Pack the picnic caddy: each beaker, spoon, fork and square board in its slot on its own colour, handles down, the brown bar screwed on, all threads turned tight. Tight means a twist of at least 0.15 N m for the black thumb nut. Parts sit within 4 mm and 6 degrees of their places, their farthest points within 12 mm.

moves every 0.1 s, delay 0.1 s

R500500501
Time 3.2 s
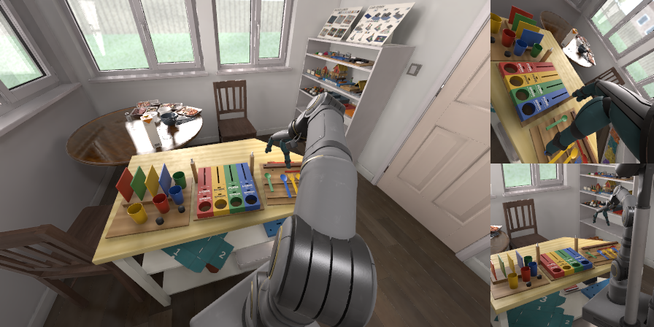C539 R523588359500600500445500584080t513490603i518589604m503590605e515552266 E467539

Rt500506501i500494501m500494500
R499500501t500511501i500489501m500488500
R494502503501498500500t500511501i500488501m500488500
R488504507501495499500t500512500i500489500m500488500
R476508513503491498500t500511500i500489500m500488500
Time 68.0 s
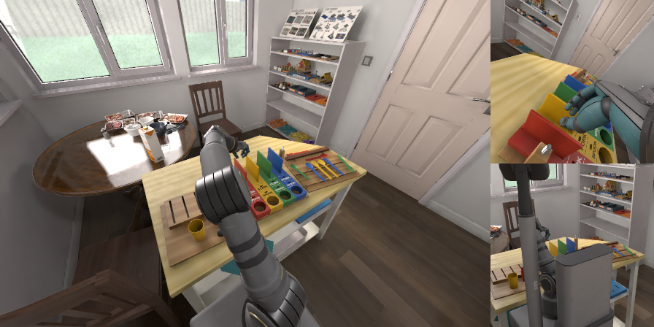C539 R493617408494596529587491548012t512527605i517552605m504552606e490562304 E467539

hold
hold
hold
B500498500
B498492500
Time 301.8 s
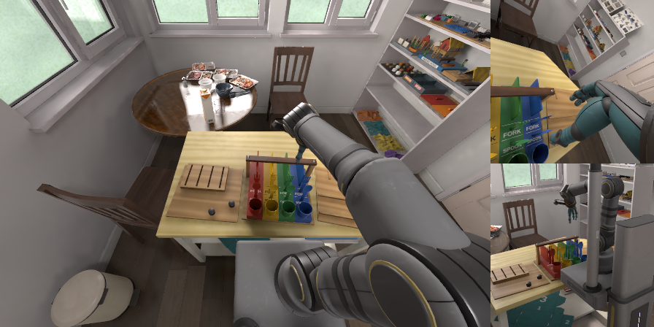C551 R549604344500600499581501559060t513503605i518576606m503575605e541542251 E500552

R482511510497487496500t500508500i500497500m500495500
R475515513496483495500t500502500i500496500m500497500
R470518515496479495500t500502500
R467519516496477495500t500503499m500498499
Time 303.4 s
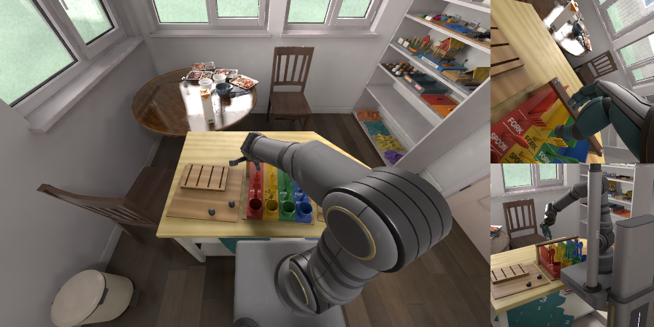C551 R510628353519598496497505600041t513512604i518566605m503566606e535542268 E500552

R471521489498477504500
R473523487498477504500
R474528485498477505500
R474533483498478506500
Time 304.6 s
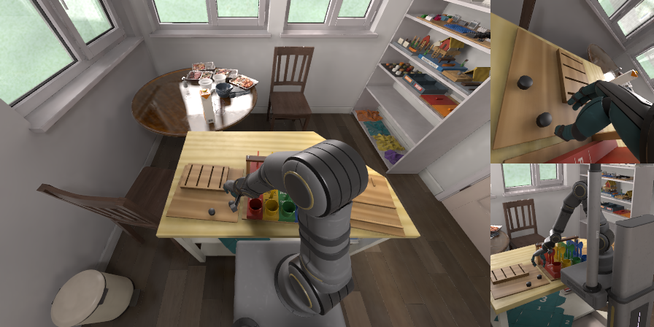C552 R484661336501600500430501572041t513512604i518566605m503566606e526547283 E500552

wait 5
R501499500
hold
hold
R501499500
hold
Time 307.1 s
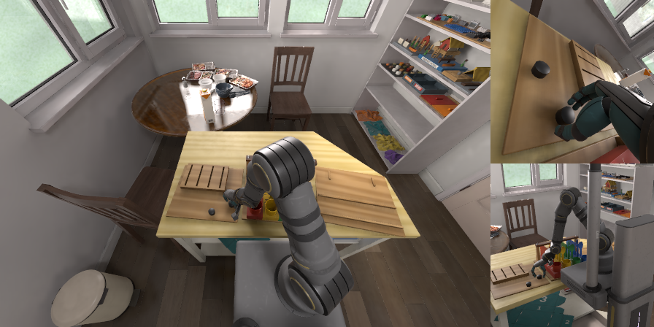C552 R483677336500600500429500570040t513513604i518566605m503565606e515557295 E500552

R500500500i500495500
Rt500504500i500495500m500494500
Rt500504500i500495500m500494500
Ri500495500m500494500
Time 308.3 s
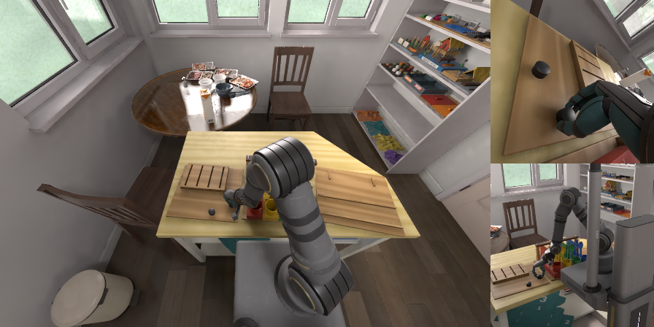C552 R483677336500600500429500570022t513520604i518555605m504554605e515557295 E500552

hold
Ri500495499
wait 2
R501499500i499495499
R501498500
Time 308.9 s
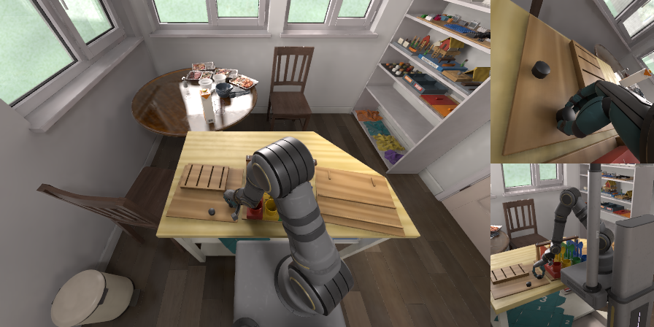C552 R483677336500600500429500570022t513520604i518555605m503554606e515557295 E500552

R501495500
R501490500
R501481502
R502472504502499501500
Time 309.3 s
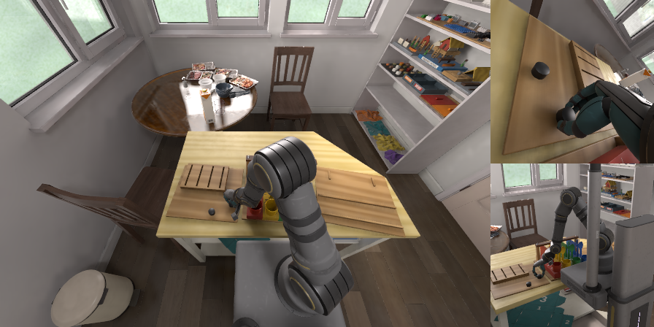C552 R483675335500600500429500570022t513520604i518555605m503554606e517555294 E500552

R505462510505498504500
R509456517509496507500
R514452524512494509500
R519450529514493511500
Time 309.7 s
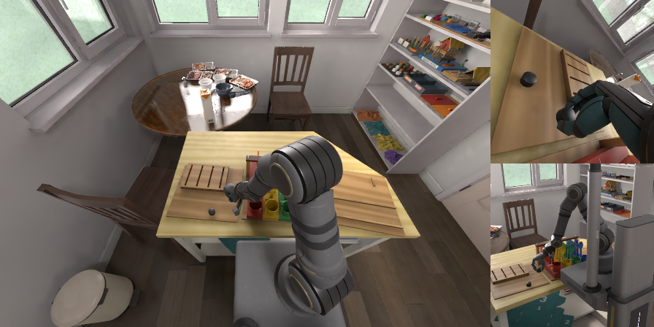C551 R484665338496600504427494568022t513520604i518555605m503554606e523550289 E500552

R522449531515491511500
R525449531515490511500
R528451530515489510500t500509498i500494498
R532455529515488508500
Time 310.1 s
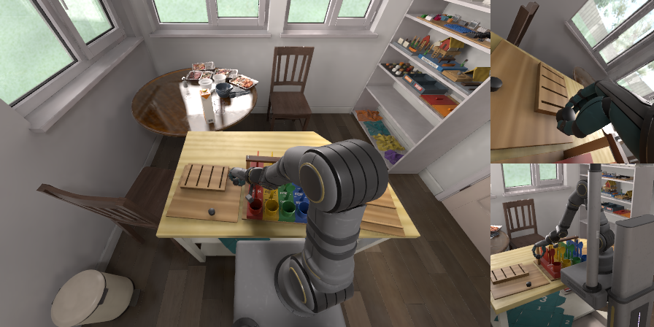C551 R491646350481596522423471557022t513520604i518555605m503554606e534545282 E500552

R537464529514487506500
R543474529513485504500i500495499
R549484527510483502500t501511498i500494499e509510526
R555491525508482500500m500495499
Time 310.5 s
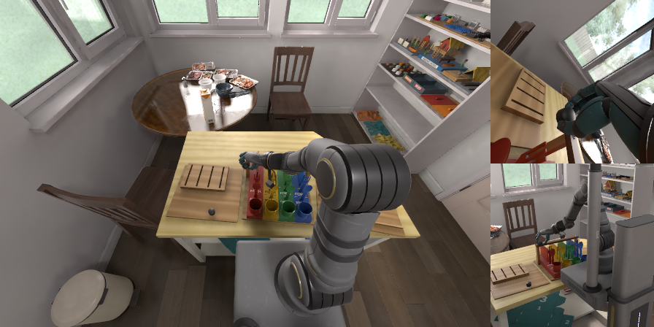C551 R503634361470589533418458538021t513520604i518555605m503554606e538546285 E500552

R559495522505483497500m500495498
R562497519502484494500
R563496515499485491500
R564496512496487489500
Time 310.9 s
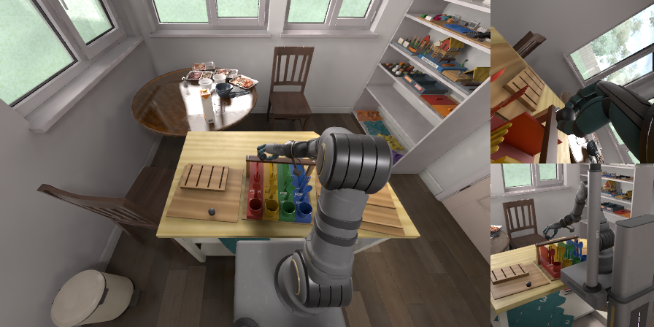C552 R520632367466588532411458520021t513520604i518555605m503554606e541550293 E500552

R564496509493489488500
R564496507491491487500
R564496504490493486500
R565496502488494485500
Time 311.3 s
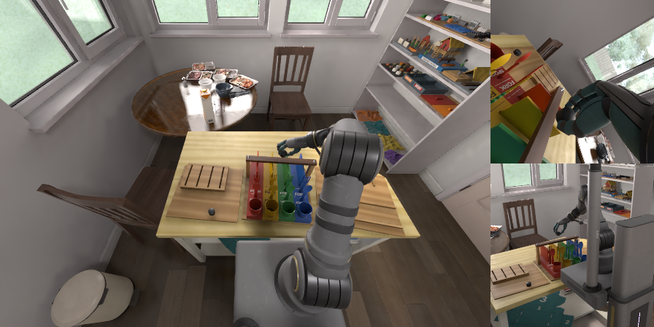C552 R541631370474594522405471509021t514520604i518555605m503554605e546556301 E500552

R564496500487496484500
R560496499487498484500
R550497499489500486500
R537498499492501490500
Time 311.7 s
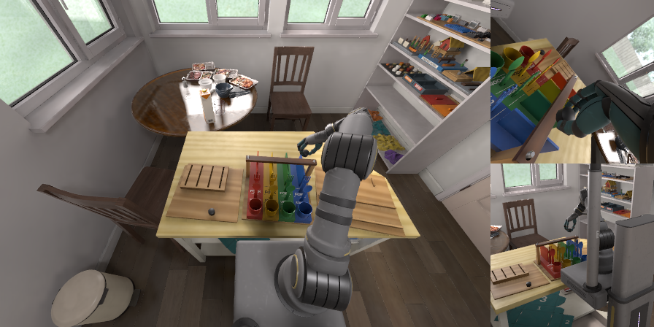C552 R563630370490599507401490507021t514520604i518555605m503554605e551563307 E500552

R522499499495500494500
R511499500
hold
hold
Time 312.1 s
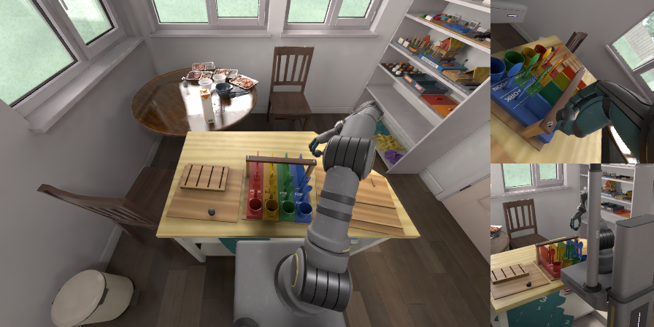C552 R574629370500600500400500507021t514520604i518555605m503554605e554568310 E500552

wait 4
R499500499
hold
hold
hold
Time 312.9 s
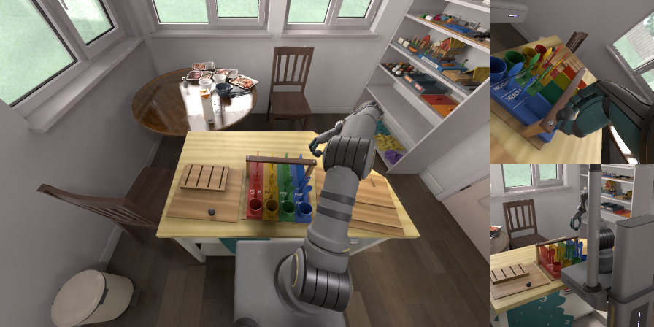C552 R573629370500600500400500507021t514520604i518555605m503554605e554567310 E500552

hold
R500506501
R500513501
R500522501
R500525500
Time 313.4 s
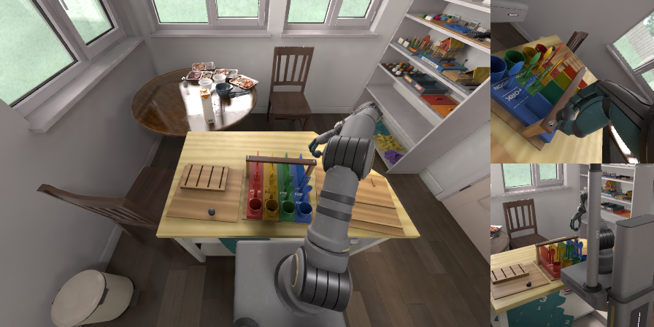C552 R573632370500600500400500507021t514520604i518555605m503554605e554568311 E500552

R500522500
R500516500
R501510500
R501506500
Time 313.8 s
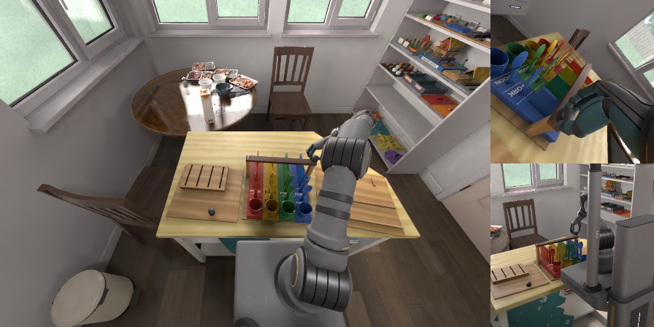C552 R573639370500600500400500507021t514520604i518554605m503554605e554570312 E500552

hold
hold
hold
R500500501500513500500
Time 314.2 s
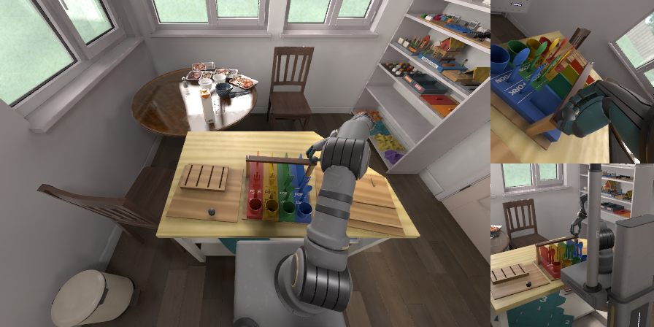C552 R573640370500600500400500507021t514520604i518555605m503554605e554571312 E500552

R500500501500527500500
R500500501500542500500
R500500501500551500500t499511497i499494498m501497499
R500500501500556500500
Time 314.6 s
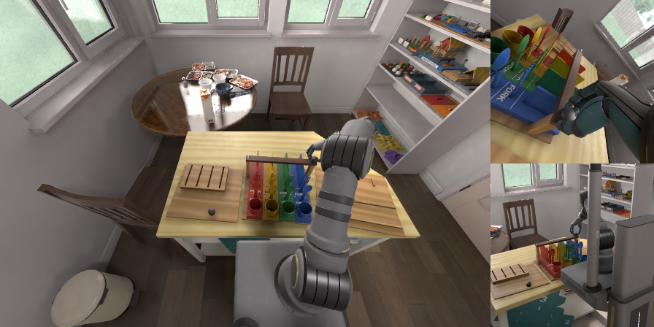C552 R573640370500600500407500538021t514520604i518554605m503554605e552566309 E500552

R500500501500559500500
R500500501500559500500
R500500500500559500500
R501500500500559500500
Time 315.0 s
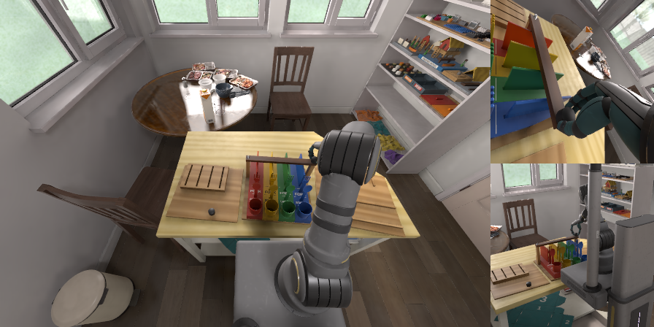C551 R573640370500600500452500588021t513520604i518554605m504554605e544555300 E500552

R501500500500559500500
R501500500499559500500t502512498
R501501500499558499500
R501501501500552499500
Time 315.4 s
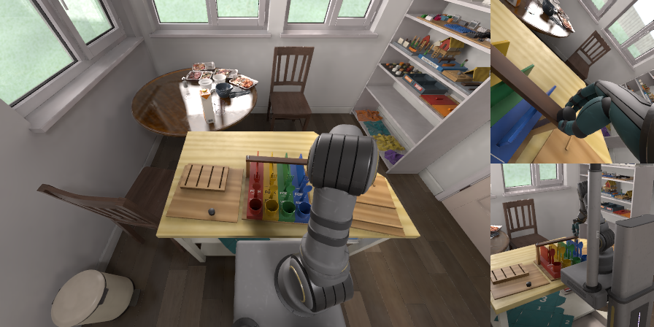C552 R573640370498600499519501598021t512521604i518555605m504555606e536549292 E500552

R500500501501544498500t502509498i499492498m500494499e428532517
R500499501501528498500
R500499501500514499500
R500499501
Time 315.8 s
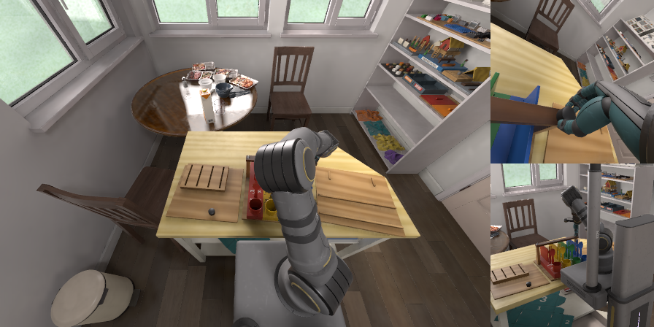C552 R574640370499600501562500578021t514521604i518555605m504555606e516556295 E500552

hold
hold
hold
R500500500500499500500t500505499i500496499m500498499e497502501
R500500500500498500500t500501500i501500500m500499500
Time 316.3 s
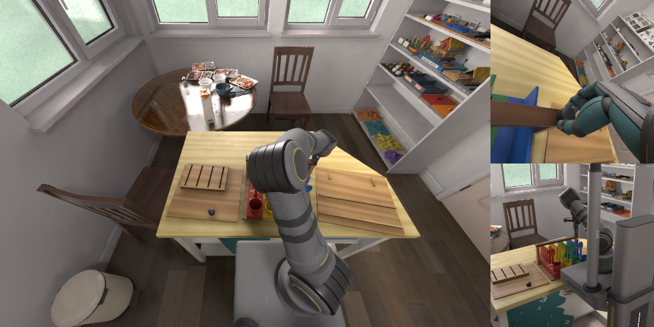C552 R574640370499600500563500577021t514521604i518555605m504555606e513558296 E500552

R500500500500496500500t500499500i500501500m500501500
R500500500500495500500t500498500i500502500m500502500e503498499
R500500500500492500500t500498500i499502500m500503500e508495498
R500500500499489500500t500497500i500503500m500503500
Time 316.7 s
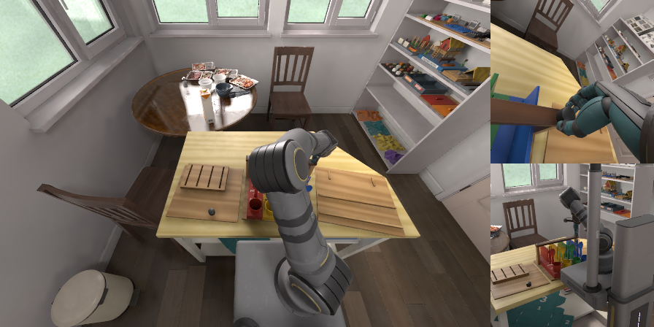C552 R574640370499600501560500580025t513519605i518557605m504556606e514558295 E500552

R500501500499478500500t500496500i500506500m500508499
R501501500499466500500t500497500i500505500m500506499
R501499500500451500500m500504499
R501497501501440500500e556491501
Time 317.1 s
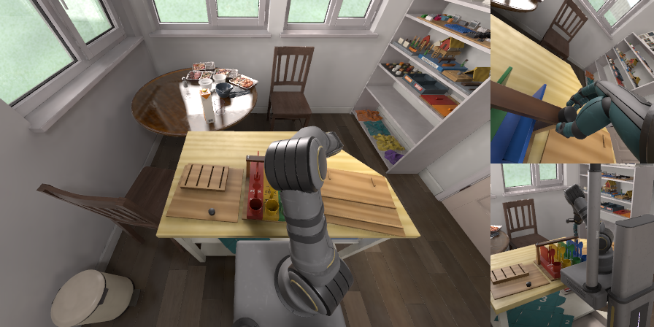C552 R574641370499600499536501593034t513516605i518562605m504563605e528551293 E500552

R500496501502433500500
R501497501501430501500
R501499500501430501500
R501501499500430501500
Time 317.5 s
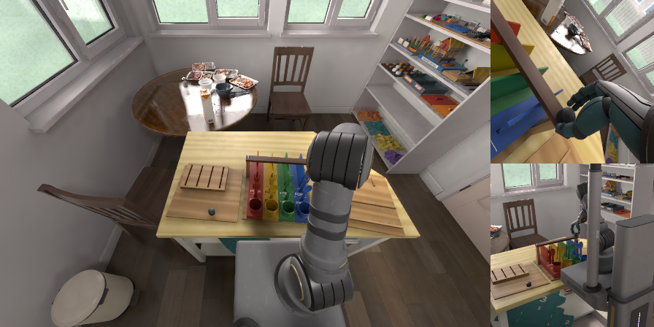C551 R573640370501600500471501596035t513515605i518563605m504563605e539552297 E500552

R501501498500430501500
R501501498499430501500
R501501498499431501500
R500501499499432500500
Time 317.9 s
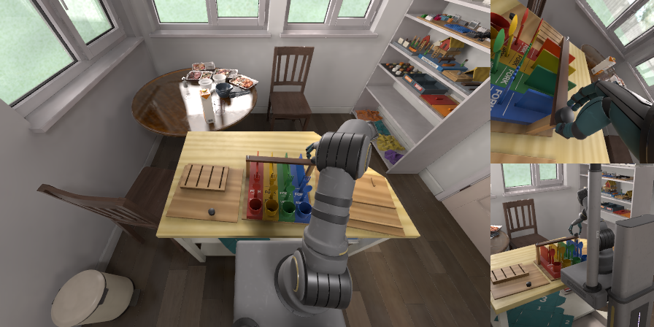C552 R573640370501600500410500544035t513515605i518563605m503563605e549564308 E500552

R500501499500439500500
R500500499500449500500
R500499499500467501500
hold
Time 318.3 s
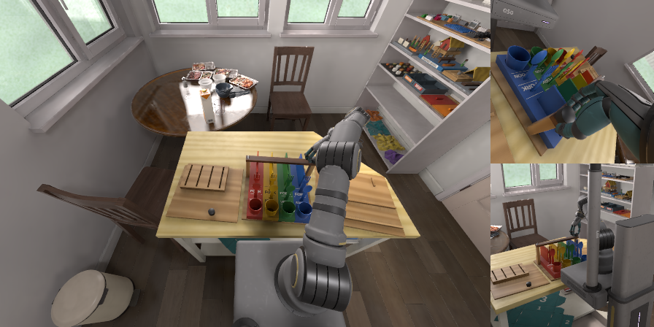C552 R573640370501600500405501468035t513515605i518563605m503563605e555580317 E500552

hold
R500500500
hold
hold
Rt499506500i500494500m500495500
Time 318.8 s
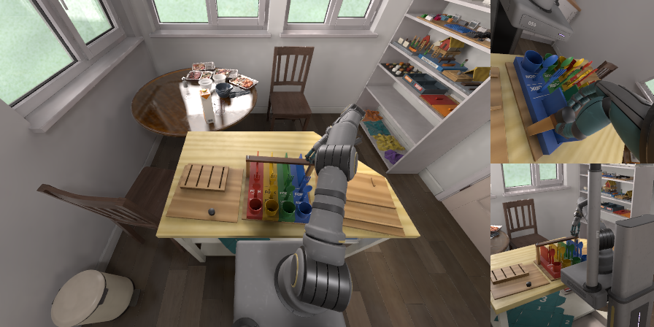C552 R573640370500600500409500460035t513515605i518563605m503563605e556581318 E500552

hold
Ri500494500m500495500
Rt500505500i500494500m500495500
Rt500499500i500494500m500495500
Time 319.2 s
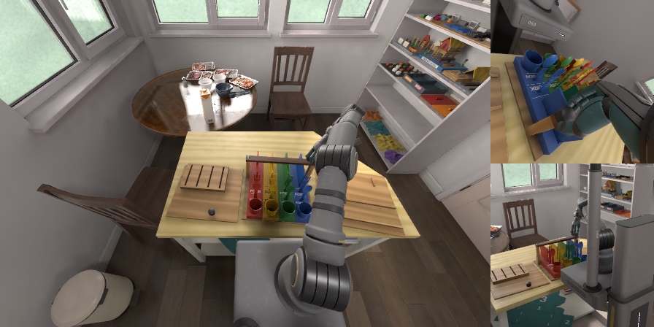C552 R574640370500600500408500460025t512520605i518557606m504558605e556581318 E500552

Rt500499500i500499500m500495500
Rm500495500
Rt500502500i500498499m500499500
Rt501508498i500493498m500499499
Rt501512498i500490498m500498499
R501500500500507499500
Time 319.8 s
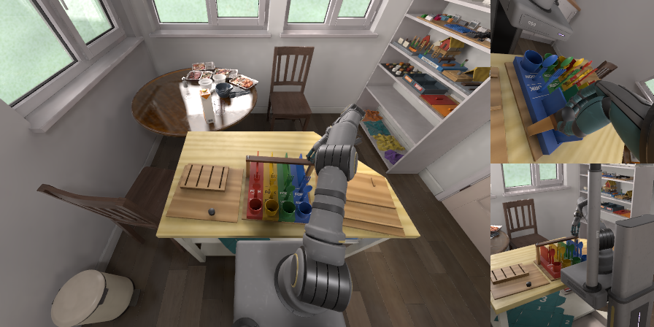C552 R573640370500600500408500460022t513520605i518555606m503554605e556581318 E500552

R501499500500519499500t501510498m500497499
R500499500500535500500
R500499500500549500500t502510497i499491497
R500500500500557500500t502511497i499490497
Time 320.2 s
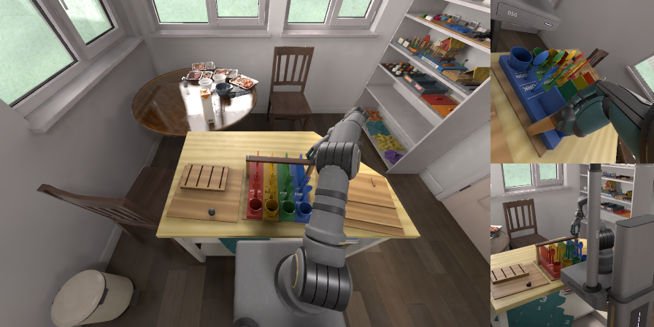C552 R573640370500600500401500484021t512520605i518555606m503554605e555578316 E500552

R500500500500561500500t502512497m500496499
R500499500500562500500t502514497i499489497
R500499500500563500500
R500499500500563500500m500497498
